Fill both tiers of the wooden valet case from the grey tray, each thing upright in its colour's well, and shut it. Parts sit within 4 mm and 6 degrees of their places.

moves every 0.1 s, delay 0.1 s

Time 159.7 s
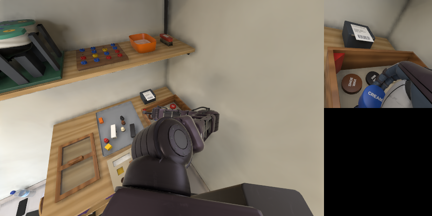C549 R488664371478597506529500596036t513513605i520561605m505561605r492536547l482535542e547595316 E417549

R500531499
R499522499
R499511499
hold
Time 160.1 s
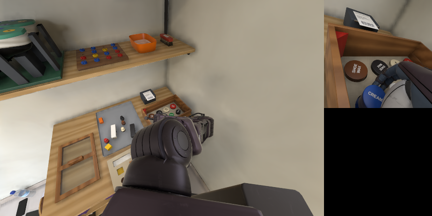C549 R489676371478597506528500596036t513513605i520561605m505561605r492536547l482535542e543602313 E417549

hold
hold
R499503499499500500500
R499507500
R499509500
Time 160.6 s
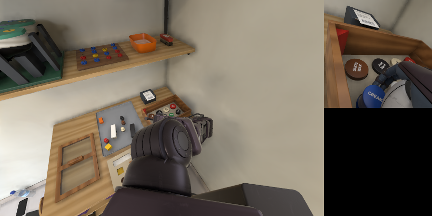C549 R489677371478597505528501596036t513513605i520561605m505561605r492536547l482535542e543602312 E417549

R499509499t500511498i500496499m500495498
Rt500504500i500498500m500498500
Rt500499500i500501500m500501500
Rt500497500i500503500m500503500
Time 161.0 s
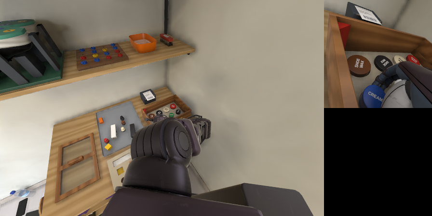C549 R489680371478597505528501596037t513512605i521562606m505562605r492536547l482535542e541604312 E417549

Rt500495500i500505500m500505500
Ri500507500m500506500r500498502l500499503
Rt500499500i499505500r500497503
Rt500501500r500500504l500498505
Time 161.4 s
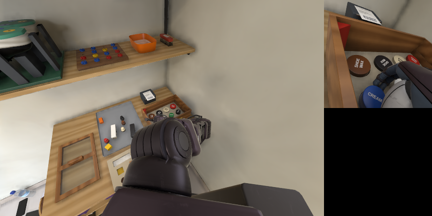C549 R489680371478597505528501596048t513508605i521568606m505568605r492535548l482534544e541604312 E417549

Rr500500503l500499502
Rt500501500r500500502l500500501
Rr500500502l501500501
Rr500500502
hold
Rr500500502l500500501
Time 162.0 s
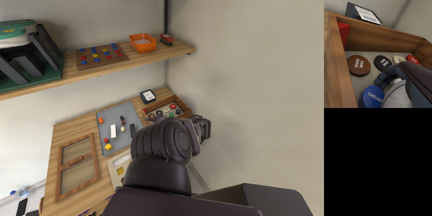C549 R489680371478597505528501596048t513509605i520569605m505569605r492534553l482533548e541604312 E417549

R499492499l500500501
R499479499l500500501
R499466499l500500501e514480509
R499456499e516474511
R497452500e515473511
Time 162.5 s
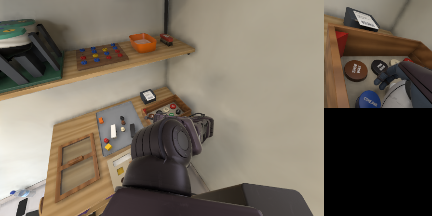C549 R489673371478597505528501596048t513509605i520569605m505569605r492534555l482533549e544600313 E417549

R494451501e511482506
R484456504500497500500t500505500i500495500m500495500r500499501e503490507
R470461509501491500500
R460468513502487501500t500505500i500495500m500495500
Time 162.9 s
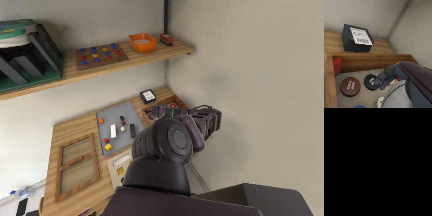C549 R487654372478597505527501596046t513510605i520568606m505568605r492534555l482533550e548593316 E417549

R456474515502486501500t500504500i500496500m500496500
R462481513501488500500i500498500m500499500
R470486509501491500500t500507499i500496499m500496499r500501498l500500499e483489520
R481491505501494500500t500502500i500498500m500499500r500500499l500500501
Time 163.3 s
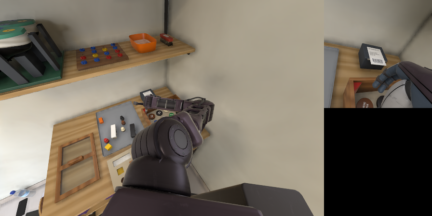C549 R472644377476597503510500599035t513516605i520562605m505563605r492533556l482533550e542589325 E417549

R491495502i501500500
Rt500498500i500501500r500500501
Ri500501500
hold
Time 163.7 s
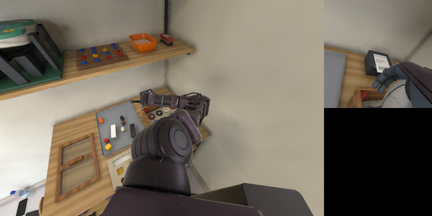C549 R467642379476597502505499600031t513517604i520561605m505561605r492534555l482533550e539587329 E417549

hold
R498501497500499499500
R496503494499497498500
R494506489498493496500e496503501
R491510484496489494500e494505501
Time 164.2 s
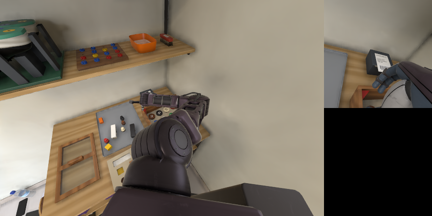C549 R466643377478597501503500600032t513517604i520562605m505561605r492534555l482533550e538587329 E417549

R488513478495484491500e492506502
R485515473494479489500e489506503
R484517468493475487500e487506504
R483518463492470486500e486505505
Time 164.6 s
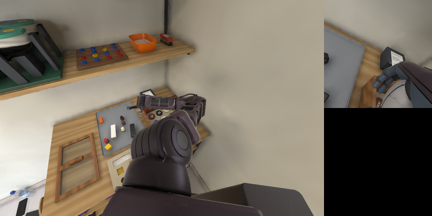C549 R462648368491599490480508598032t513517604i520562605m505561605r492534555l482533550e536589330 E417549

R484518459491466486500e484505505
R484517456491461486500e483505505
R485515454491457486500e481505506
R487513453491454486500e480505507
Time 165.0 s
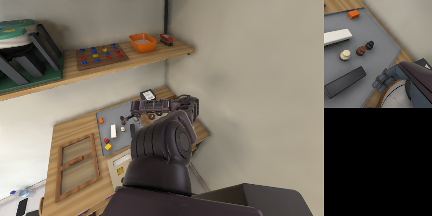C549 R457655352518597482441525576032t513517604i520562605m505561605r492534555l482533550e530591331 E417549

R489511452491451488500e480504506
R492509453491447489500e479503506
R494507454490445491500e479501506
R496504457490445493500e479500507
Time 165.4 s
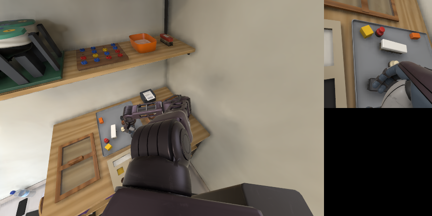C549 R454659335543590493412544520032t513517604i520562605m505561605r492534556l482533550e522593334 E417549

R498502461489444496500e479498507
R500500463488443498500e480498506
R502499467488444500500e481496506
R503498470487447501500e482496506
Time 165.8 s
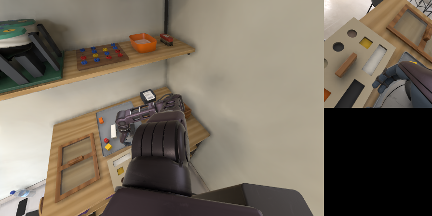C549 R454660321545588515427546450032t513517604i520562605m505561605r492534556l482533550e514593336 E417549

R504497473486448502500e482495506
R504496476486452504500e484494505
R505495478485454505500e485493505
R505495481485459505500e487493505
